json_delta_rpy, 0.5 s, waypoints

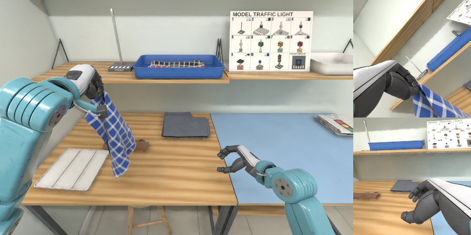R 510 -156 990, 29 65 -70, 95 -26 15, 40, tips 16 20 125, 21 74 125, 4 74 125. L 566 229 1234, 67 7 -74, -74 -7 -67, 0, tips 16 -41 123, 21 -54 125, 4 -56 124. Base. Head 0 34. Camera 140 0 1433, 83 0 -56, 0 -100 0

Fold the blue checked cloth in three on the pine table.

{"right": {"position": {"x": 13.5, "y": 16.9, "z": -4.5}, "rotation": {"roll": 12.0, "pitch": 0.3, "yaw": -2.5}, "thumb": {"thumb_x": 0.1, "thumb_y": 0.0, "thumb_z": 0.0}, "index": {"index_x": 0.0, "index_y": 0.4, "index_z": -0.3}, "middle": {"middle_x": 0.0, "middle_y": -0.4, "middle_z": -0.2}}, "left": {"position": {"x": 9.2, "y": -61.6, "z": -4.6}, "rotation": {"roll": 0.0, "pitch": 0.9, "yaw": -5.6}, "thumb": {"thumb_x": 0.4, "thumb_y": -6.4, "thumb_z": -2.1}, "index": {"index_x": -0.7, "index_y": 5.5, "index_z": -2.2}, "middle": {"middle_x": 0.0, "middle_y": 0.3, "middle_z": 0.2}}, "base": {"forward": -0.1, "left": 0.0, "turn_left": 0.0}, "head": {"pan": 0.1, "tilt": 0.0}}
